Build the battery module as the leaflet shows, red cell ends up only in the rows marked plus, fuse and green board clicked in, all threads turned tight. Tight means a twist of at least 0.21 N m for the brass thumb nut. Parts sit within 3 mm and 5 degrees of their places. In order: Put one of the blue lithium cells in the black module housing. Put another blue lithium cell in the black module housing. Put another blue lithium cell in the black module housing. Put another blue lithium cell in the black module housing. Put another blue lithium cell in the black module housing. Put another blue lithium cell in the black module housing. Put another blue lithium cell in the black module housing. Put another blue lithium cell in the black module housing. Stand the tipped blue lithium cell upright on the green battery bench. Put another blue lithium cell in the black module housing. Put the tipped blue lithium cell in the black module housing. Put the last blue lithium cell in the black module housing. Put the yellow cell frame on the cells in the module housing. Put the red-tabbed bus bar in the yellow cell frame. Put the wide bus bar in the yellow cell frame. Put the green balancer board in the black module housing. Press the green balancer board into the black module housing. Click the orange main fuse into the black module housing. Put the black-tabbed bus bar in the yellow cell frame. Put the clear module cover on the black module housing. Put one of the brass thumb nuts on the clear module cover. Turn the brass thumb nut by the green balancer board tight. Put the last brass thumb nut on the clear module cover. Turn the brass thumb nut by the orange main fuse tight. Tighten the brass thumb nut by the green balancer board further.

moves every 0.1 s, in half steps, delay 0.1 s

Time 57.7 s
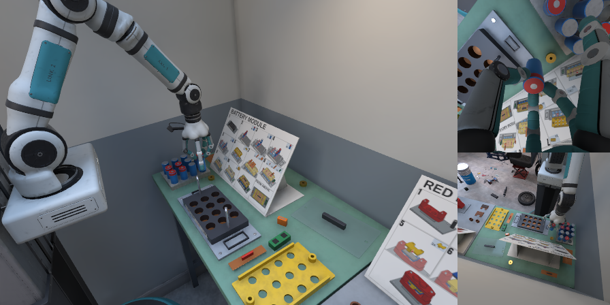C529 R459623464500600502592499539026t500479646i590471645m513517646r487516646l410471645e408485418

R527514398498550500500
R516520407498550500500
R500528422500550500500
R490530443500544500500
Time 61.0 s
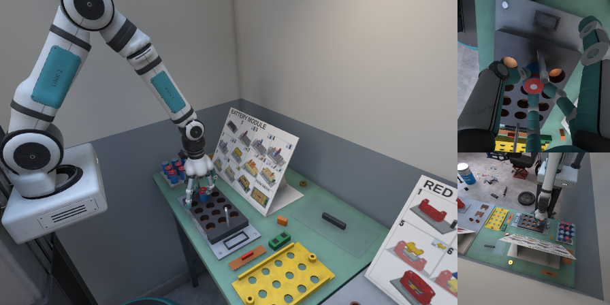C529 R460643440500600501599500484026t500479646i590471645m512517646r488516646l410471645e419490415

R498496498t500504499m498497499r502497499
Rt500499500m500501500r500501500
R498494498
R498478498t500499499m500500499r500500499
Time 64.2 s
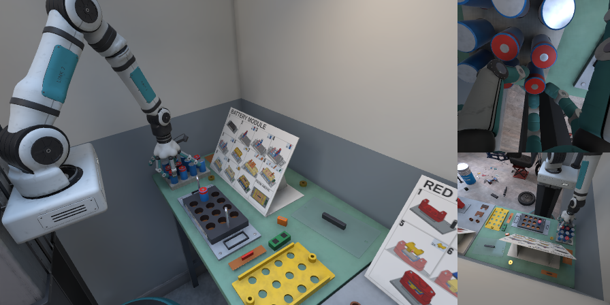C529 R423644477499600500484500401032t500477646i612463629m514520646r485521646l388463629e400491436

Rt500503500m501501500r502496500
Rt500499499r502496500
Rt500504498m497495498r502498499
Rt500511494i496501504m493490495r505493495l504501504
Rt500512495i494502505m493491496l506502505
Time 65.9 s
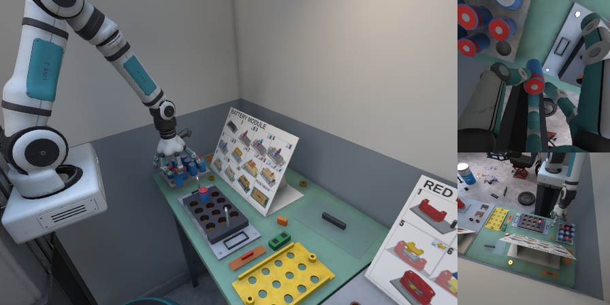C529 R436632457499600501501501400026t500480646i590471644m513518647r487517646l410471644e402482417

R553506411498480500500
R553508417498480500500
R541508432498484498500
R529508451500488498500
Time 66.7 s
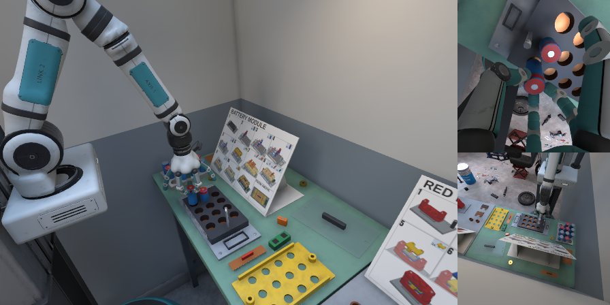C529 R450635434499600501519501402026t500480646i589471645m513518647r487517646l411471645e409482409

hold
hold
R498500498498500498500
R498502498498500496500
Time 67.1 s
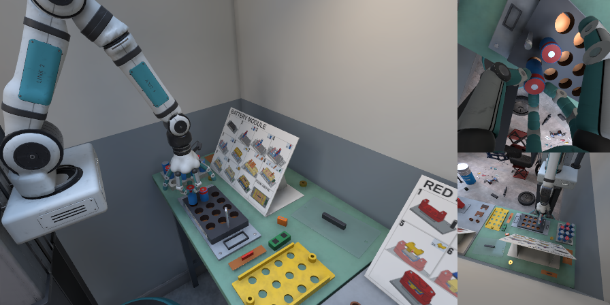C529 R450635434500600501519501402026t500480646i589471645m513518647r487517646l411471645e409482409

R498504498500502496500
R498506496
R498508496
R500510498
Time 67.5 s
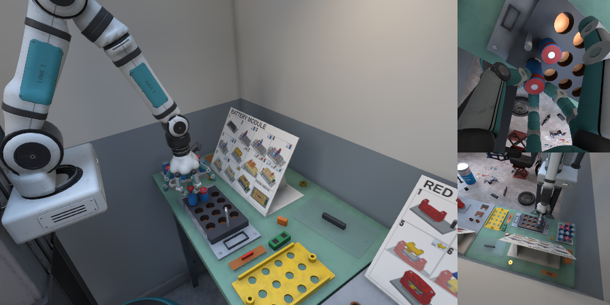C529 R450636434502600500518500402026t500480646i589471645m513518647r487517646l411471645e409483410

R500510498
R498508498
R498508496
R498508496t500516491i500500501m490484490r508488493
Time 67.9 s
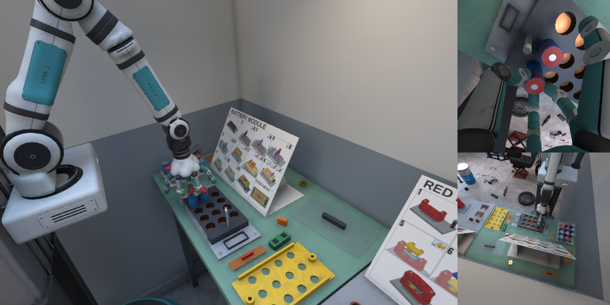C529 R450639434502600500518500402026t500480646i589471645m513518647r487517646l411471645e412485411

R500510498
R500510498
R498508498
R498508498
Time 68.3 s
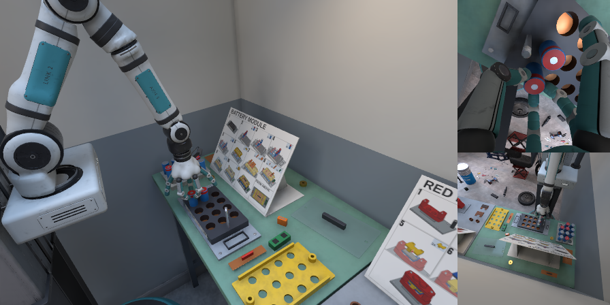C529 R450641434502600500518500402026t500480646i590471645m513518646r487517646l411471645e414486412

R498508498
hold
hold
Rt500512494m492488493r506491495
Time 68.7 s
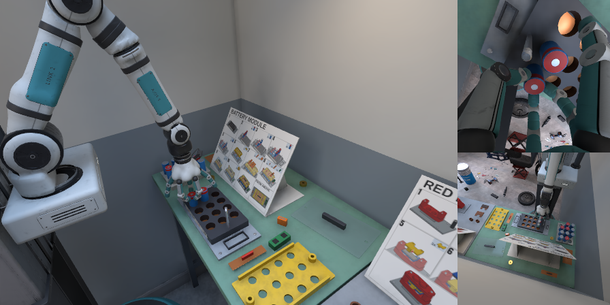C529 R450643434502600500518500402026t500480646i589471645m513518646r487517646l411471645e415487413

R500496498t500504498m497496498r502497498
Rt500499500m500501500r500501500
R500494496r500501500
R498478496m501500500r500501500
R496462500t500500499m501500500r500501500
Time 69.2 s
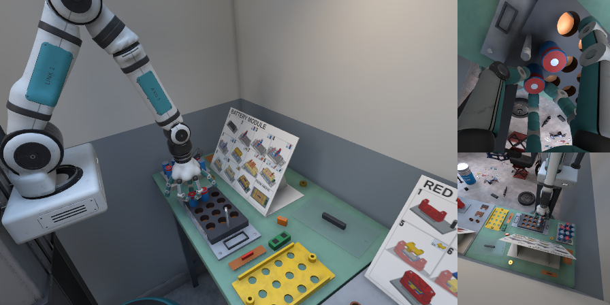C529 R450642434502600500518500402030t500478647i589471645m514519647r486519646l411471645e414486413

R491456513500504500500t500498499m502502499r498502499
R487460531500508500500t500492500i510497494m504505500r496505500l490497495
R478472556500512502500t500492501i516495490m504506500r496505501l487496492
R470486577500518502500i516495489r497504501l484495489
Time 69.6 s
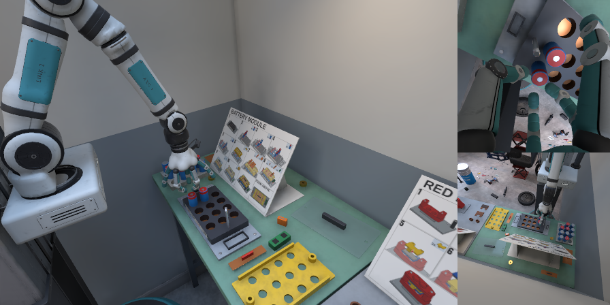C529 R447633441502600500513500401040t500472646i597469641m517523647r483523646l404468642e406482411

R464498591500520502500i512496491m501502500l487496491
R464504595500520502500t500499500i509497493l490497493
R464510595502520502500t500499500i506498495l493498494
R466512595502518500500i504499497
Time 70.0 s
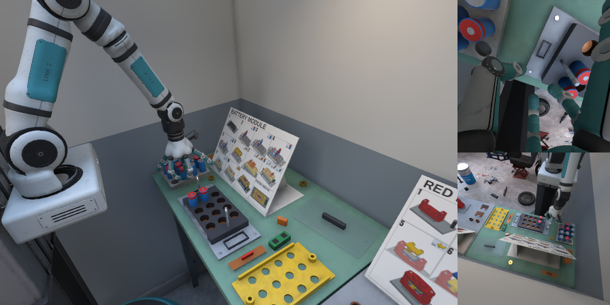C529 R441634459501600499500499400045t500470647i610464632m518525647r482525647l390464632e404484419

R468514591502518500500
R471514585502516502500l496499496
R477512566502514502500l496499496
R483508545502510502500
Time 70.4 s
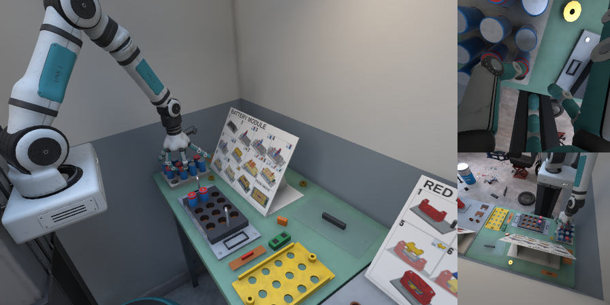C529 R434637480500600499486499401045t500469647i613464629m518525647r482525647l390465632e403490433

R492502523502504500500
hold
hold
hold
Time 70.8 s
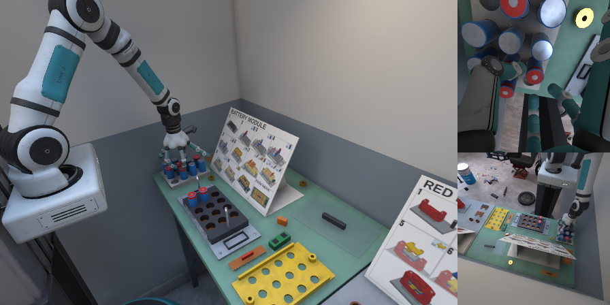C529 R433638484500600499484499401045t500469647i613464629m518525647r482525647l391465632e402491434

R500514496502500500500t500504500m498497500r502497500
R500528496t500505500m497496500r503496500
R498530496t500505500m497496500r503496500
R498522498t500505500m497496500r503496500
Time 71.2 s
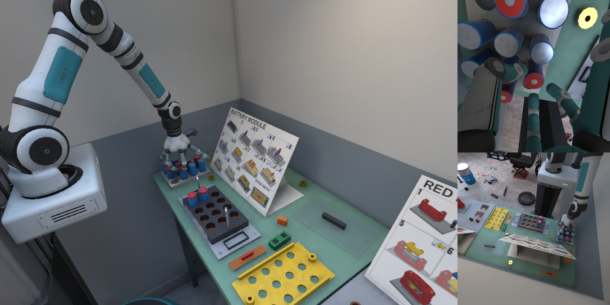C529 R433643483500600500484500401037t500474647i613464629m516522647r484521647l391465632e404494437

R498510496t500505500m497496500r503496500
Rt500505500m497496500r503496500
Rt500505500m497496500r503496500
Rt500503498m498497498r502498498l497499497
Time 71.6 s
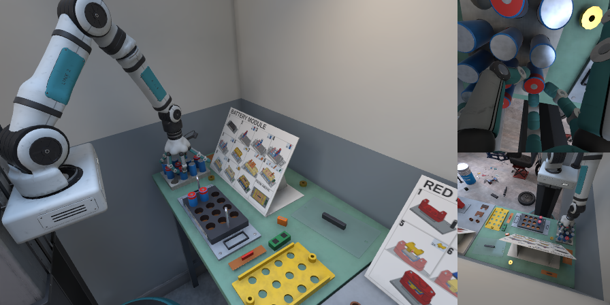C529 R433644483500600500484500401029t500478648i613464629m513518648r487518648l391465632e405495438

Rt500510494i498500502m495492495r506493495l499499499
Rt500516491i495501505m491488492r509488492l502500502
Rt500518490i493502506m490487492r510487492l505501504
Ri493502506m490487492l506502505
R500496498i494502505l507502505
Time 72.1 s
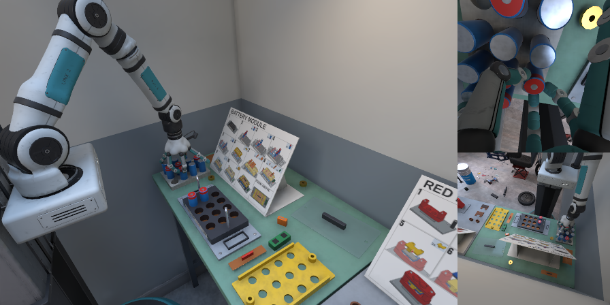C529 R433644483500600500484500401026t500480646i608465633m513518646r487517646l392465634e405495438

R500492498i494502505l506502505
R500478498l506502505
R500464496l506502504
R507458489500496500500
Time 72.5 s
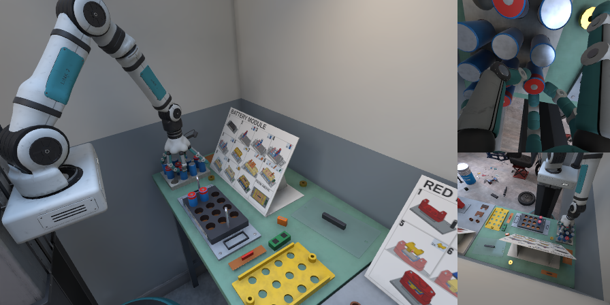C529 R433642483500600500484500401026t500480646i602467639m513517646r487517646l397466638e404494436

R518456480500490500500
R540460464500478500500
R562464448500468500500
R577472436500460500500
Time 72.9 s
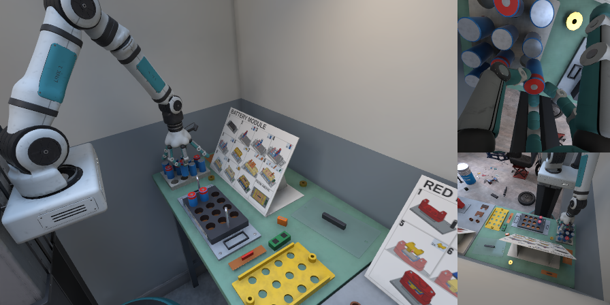C529 R440633478500600500496500400026t500480646i601467639m513517646r487517646l406469644e404488427

R584482430500456500500
R582492426500456500500
R578500424500458498500
R571512419500460498500
